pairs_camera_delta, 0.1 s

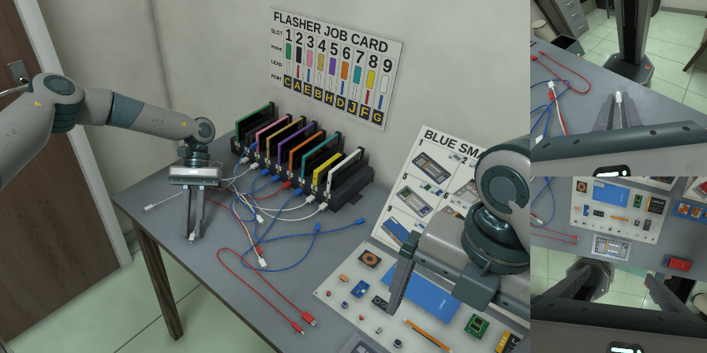R 228 199 488, 1 77 64, 77 40 -50, 128. L -186 141 990, -4 99 -9, -100 -4 7, 21. Base. Camera 756, -1 -77 -64

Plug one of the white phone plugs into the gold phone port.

R: position x=+0 y=+0 z=+0 rotation rx=-0.1 ry=+0.0 rz=+0.1 | L: position x=+0 y=+2 z=+1 rotation rx=+0.5 ry=+0.0 rz=+0.0 grip=-21 | base forward=+0 left=+0 turn_left=+0.0
